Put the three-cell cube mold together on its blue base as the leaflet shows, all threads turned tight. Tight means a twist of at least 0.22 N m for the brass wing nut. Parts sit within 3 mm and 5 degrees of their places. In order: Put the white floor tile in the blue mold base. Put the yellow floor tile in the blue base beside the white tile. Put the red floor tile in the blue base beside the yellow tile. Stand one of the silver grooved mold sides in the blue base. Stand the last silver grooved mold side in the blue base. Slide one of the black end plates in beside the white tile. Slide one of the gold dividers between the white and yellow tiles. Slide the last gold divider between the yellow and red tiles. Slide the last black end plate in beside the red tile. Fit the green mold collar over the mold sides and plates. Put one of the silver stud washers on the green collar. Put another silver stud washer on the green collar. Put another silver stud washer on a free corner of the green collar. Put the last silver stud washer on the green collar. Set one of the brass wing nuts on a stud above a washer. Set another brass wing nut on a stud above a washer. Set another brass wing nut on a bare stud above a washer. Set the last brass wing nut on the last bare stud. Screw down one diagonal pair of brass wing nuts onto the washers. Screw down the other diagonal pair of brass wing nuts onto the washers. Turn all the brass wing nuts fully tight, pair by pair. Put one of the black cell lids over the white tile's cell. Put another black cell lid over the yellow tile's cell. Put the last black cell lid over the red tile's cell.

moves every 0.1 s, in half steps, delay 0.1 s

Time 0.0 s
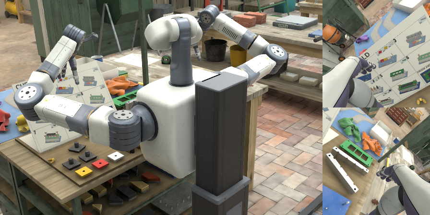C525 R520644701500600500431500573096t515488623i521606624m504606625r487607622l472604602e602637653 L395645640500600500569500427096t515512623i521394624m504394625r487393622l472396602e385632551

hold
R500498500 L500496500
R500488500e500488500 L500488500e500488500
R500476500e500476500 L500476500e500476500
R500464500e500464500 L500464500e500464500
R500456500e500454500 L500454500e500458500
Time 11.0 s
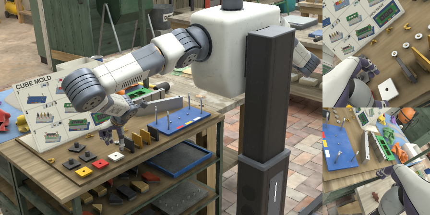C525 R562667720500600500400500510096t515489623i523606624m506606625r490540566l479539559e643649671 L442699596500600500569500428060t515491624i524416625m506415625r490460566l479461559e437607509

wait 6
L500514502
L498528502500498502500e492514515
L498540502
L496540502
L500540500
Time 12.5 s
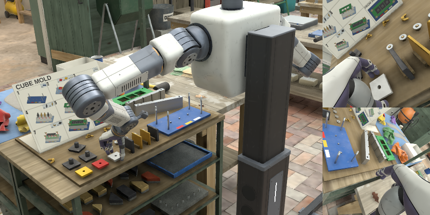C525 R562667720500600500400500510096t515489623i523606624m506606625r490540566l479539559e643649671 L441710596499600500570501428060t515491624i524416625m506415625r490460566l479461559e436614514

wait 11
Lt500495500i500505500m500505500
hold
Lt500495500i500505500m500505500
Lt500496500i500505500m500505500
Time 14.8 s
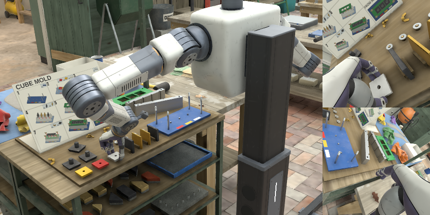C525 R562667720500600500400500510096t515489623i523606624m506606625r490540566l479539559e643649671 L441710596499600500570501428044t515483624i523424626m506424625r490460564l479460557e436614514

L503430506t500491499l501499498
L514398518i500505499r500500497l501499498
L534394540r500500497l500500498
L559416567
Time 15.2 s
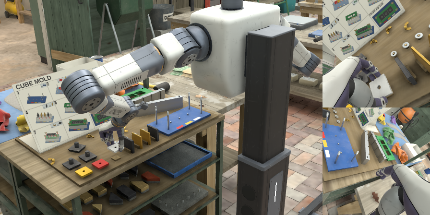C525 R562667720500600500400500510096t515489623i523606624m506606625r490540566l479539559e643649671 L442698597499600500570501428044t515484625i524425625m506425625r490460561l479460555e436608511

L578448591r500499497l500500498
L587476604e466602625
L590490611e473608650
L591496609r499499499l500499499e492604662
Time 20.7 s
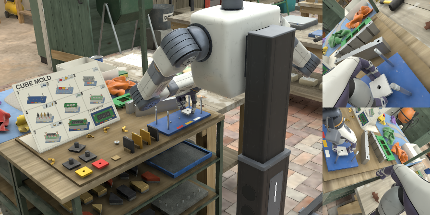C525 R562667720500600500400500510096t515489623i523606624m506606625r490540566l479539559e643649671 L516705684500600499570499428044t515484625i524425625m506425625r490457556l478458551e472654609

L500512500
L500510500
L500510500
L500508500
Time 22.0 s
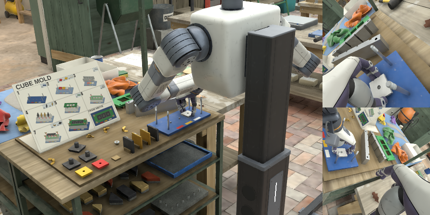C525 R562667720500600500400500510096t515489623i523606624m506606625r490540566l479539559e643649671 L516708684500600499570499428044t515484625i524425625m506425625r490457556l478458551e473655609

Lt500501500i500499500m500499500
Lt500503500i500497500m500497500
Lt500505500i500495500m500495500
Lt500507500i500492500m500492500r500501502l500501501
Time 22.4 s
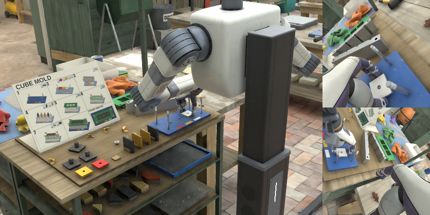C525 R562667720500600500400500510096t515489623i523606624m506606625r490540566l479539559e643649671 L516708684500600499570499428049t515486625i524422625m507422625r490457556l478458551e473655609

Lt500505500i500494500m500494500r500502506l501502505
Lt500502500r500502504l500502504
Lr500503504l501502506
Lr500502504
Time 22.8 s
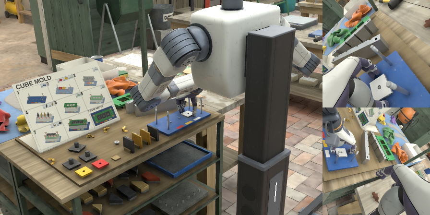C525 R562667720500600500400500510096t515489623i523606624m506606625r490540566l479539559e643649671 L516708684500600499570499428061t515491625i524416626m507415625r490459560l478460555e473655609

L500496500l501500504
L500478500l500500502
L500454500r500499501
L496418498r500499501e480474516
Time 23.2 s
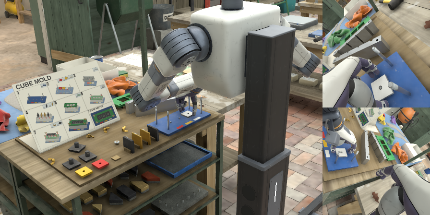C525 R562667720500600500400500510096t515489623i523606624m506606625r490540566l479539559e643649671 L517705684500600499570499428061t515491625i524416626m507415625r490461564l479461559e473655609

L489392489r500499501e472466519
L468392464r500500501e450470498
L443416435r500500501e431480466
L421456413e417492432
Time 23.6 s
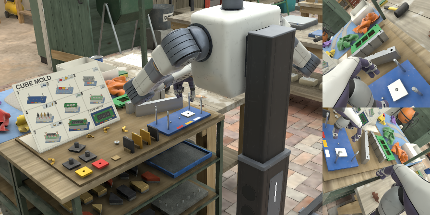C525 R563668720500600500400500510096t515489623i523606624m506606625r490540566l479539559e643649671 L513686680500600500570500428061t515491625i524416626m507415625r490460565l478461559e467649611

L408486401e412496408
L405510395e414498388
L407514397e419490378
L409516395e424480369
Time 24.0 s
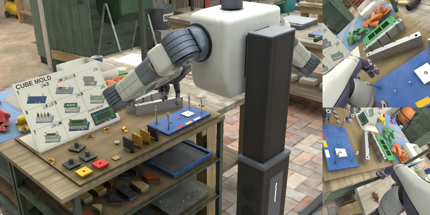C525 R562667720500600500400500510096t515489623i523606624m506606625r490540566l479539559e643649671 L495683660500600500570500428061t515491625i524416626m507415625r490460566l478461559e450648594

L409514395e433468362
L409514395e440456354
L409514397
R500500500 L407514397
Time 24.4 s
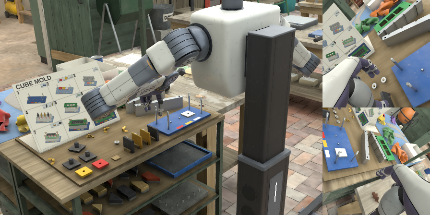C525 R562667720500600500400500510096t515489623i523606624m506606625r490540566l479539559e643649671 L477686640500600500570500428061t515491625i524416626m507415625r490460566l478461559e436642566

L407512397
L409514397e490408350
L407514397e504398356
L407514397e517392367
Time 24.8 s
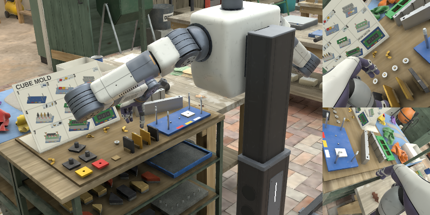C525 R562667720500600500400500510096t515489623i523606624m506606625r490540566l479539559e643649671 L458688619500600499569499428061t515491625i524416626m507415625r490460566l478461559e431627535

L407512395500500500500
L409512397
L409512397
L407514397
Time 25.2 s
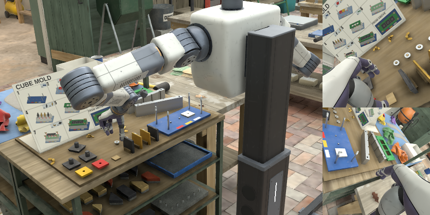C525 R562667720500600500400500510096t515489623i523606624m506606625r490540566l479539559e643649671 L440691598500600499569499428061t515491625i524416626m507415625r490460566l478461559e436606511

L407514397
L409514399500502500500
L414514404
L436522426
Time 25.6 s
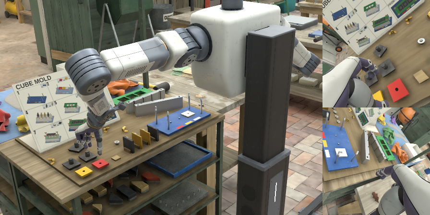C525 R562667720500600500400500510096t515489623i523606624m506606625r490540566l479539559e643649671 L421694578500600499569499427061t515491625i524416626m507415625r490460566l478461559e444591500

L462532458
L486528484
L494514495
hold
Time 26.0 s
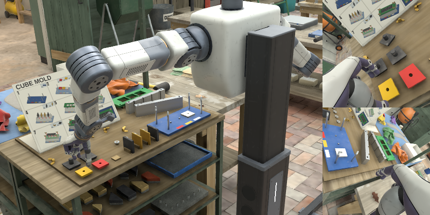C525 R562667720500600500400500510096t515489623i523606624m506606625r490540566l479539559e643649671 L414699570501600500569499427061t515491625i524416626m507415625r490460566l478461559e445589499

hold
hold
hold
hold
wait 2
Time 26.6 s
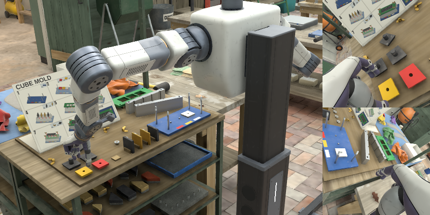C525 R562667720500600500400500510096t515489623i523606624m506606625r490540566l479539559e643649671 L414699570500600499569499427061t515491625i524416626m507415625r490460566l478461559e445589499

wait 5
L500512502
L500528502502498502500
L500540502
L500544500
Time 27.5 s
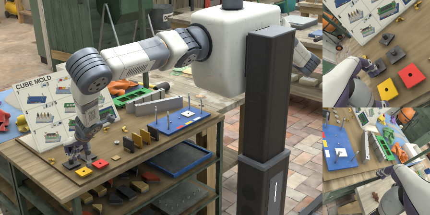C525 R563667720500600500400500510096t515489623i523606624m506606625r490540566l479539559e643649671 L414701570500600500569500428061t515491625i524416626m507415625r490460566l478461559e444591500

L500540500
L500534500
L500520500
hold
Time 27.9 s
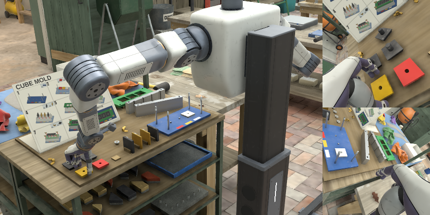C525 R562667720500600500400500510096t515489623i523606624m506606625r490540566l479539559e643649671 L414709570499600500569501428061t515491625i524416626m507415625r490460566l478461559e442596502

hold
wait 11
Lt500496500i500505500m500505500
hold
Li500505500m500505500
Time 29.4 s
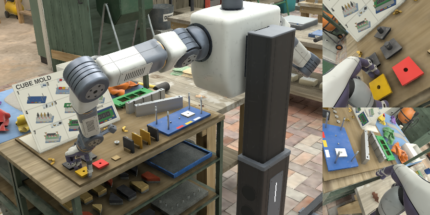C525 R562667720500600500400500510096t515489623i523606624m506606625r490540566l479539559e643649671 L414710570499600500569501428059t515490625i524417626m507416625r490460566l478461559e441597503

Lt500496500i500505500m500505500
Li500505500m500505500
Lt500496500i500505500m500505500
Lt500500499i500506500m500505500
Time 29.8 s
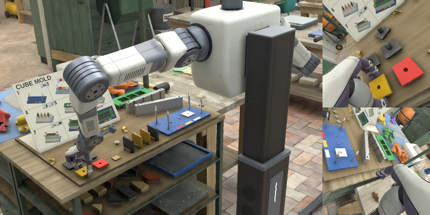C525 R562667720500600500400500510096t515489623i523606624m506606625r490540566l479539559e643649671 L414710570499600500569501428047t515486625i524424626m507423625r490460566l478461559e441597503

Lt500498500i500501500m500501500
Lt500493499i499502499m500502499r500500499l500500499
Lt501488499i499502499m500502499r500500497l501500497
L500492500t501490499
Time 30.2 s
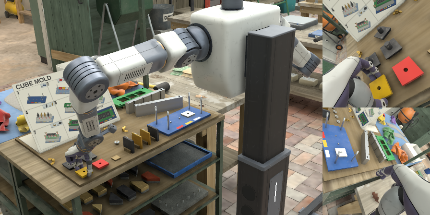C525 R562667720500600500400500510096t515489623i523606624m506606625r490540566l479539559e643649671 L414710570499600500569501428046t515486625i524426626m507425626r490460566l478461559e441597503

L504472504t501490499i500505500m500505499r500500497l501499497
L514452518t500491499r500500497l501499497
L545448551
L571454582r500500497l500500498
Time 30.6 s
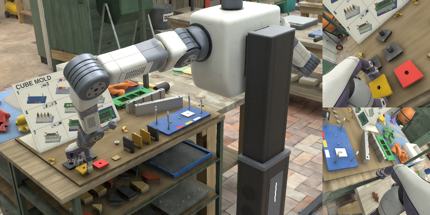C525 R562667720500600500400500510096t515489623i523606624m506606625r490540566l479539559e643649671 L415705571499600500570501428044t515484624i524425626m507425625r490460562l479460555e443594501

L591466603
L595472607i499505499r500499497l500500498
L595476607
L593476607e460576572
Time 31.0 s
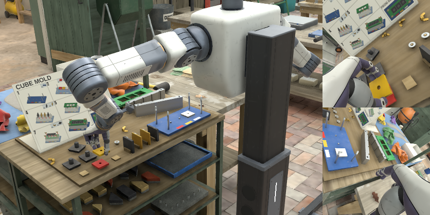C525 R562667720500600500400500510096t515489623i523606624m506606625r490540566l479539559e643649671 L431698590499600500569501428044t515484624i524426626m507425625r490460559l479460553e439600505

L595476607t501491499r499499499l500499499e458582592
L595474609
L595476609
L593476607m499505499r500499499l500499499
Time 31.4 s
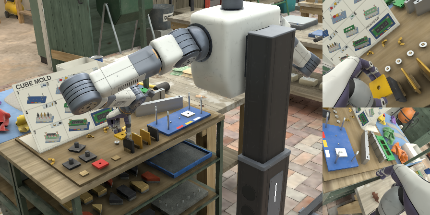C525 R562667720500600500400500510096t515489623i523606624m506606625r490540566l479539559e643649671 L450693611499600500569501428044t515484624i524426626m507425625r490459557l479459552e432616523

L593476605e495584650
L593476605e509574658
L595476607e524566662
L595474607e541556659
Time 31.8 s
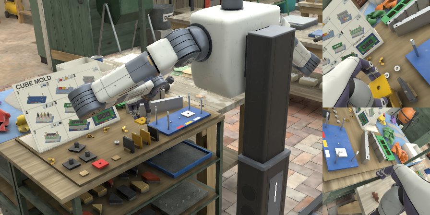C525 R562667720500600500400500510096t515489623i523606624m506606625r490540566l479539559e643649671 L469688632499600500569501428044t515484624i524426626m506426625r490458556l478458551e430634552

L597474607e553544657
L597476607e564532650
L595478607e573522639
L591490603e577516621
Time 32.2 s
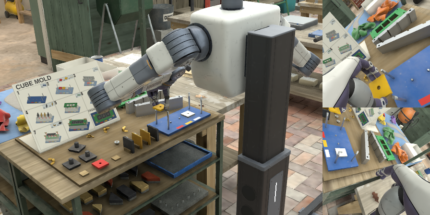C525 R562667720500600500400500510096t515489623i523606624m506606625r490540566l479539559e643649671 L488683654499600500570500428044t515484624i524426626m506426625r490458556l478458551e441643584

L581520589e576518593
L565556570e564522555
L538582540502500498500e546528519
L518592518e527528495
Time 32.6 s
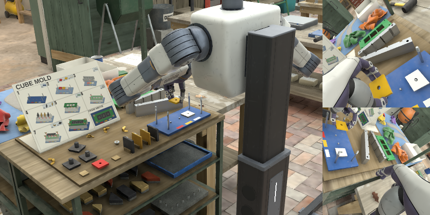C525 R563667720500600500400500510096t515489623i523606624m506606625r490540566l479539559e643649671 L504686672499600499570500428044t515484624i524426626m506426625r490458556l478458551e456647603

L504588502
L500568500t499491499i500505499r500499500
L498538500
hold
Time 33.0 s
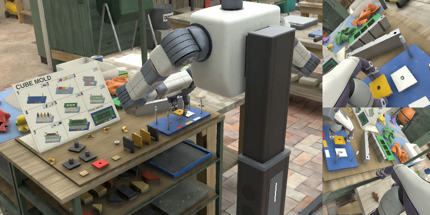C525 R562667720500600500400500510096t515489623i523606624m506606625r490540566l479539559e643649671 L507702674500600500570500428044t515484624i524426626m506426625r490458556l478458551e460652602

hold
hold
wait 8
Lt502491499
hold
